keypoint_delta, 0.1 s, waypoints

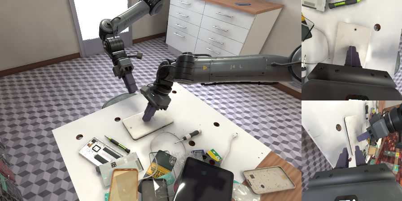R -56 442 565, 42 61 -67, 32 -79 -52, 23. L 7 490 450, -36 91 -23, -53 0 85, 0. Camera 520, 3 66 75, 100 -5 0

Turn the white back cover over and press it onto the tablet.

R499499502496512508507486491 L501504499499501503499501503
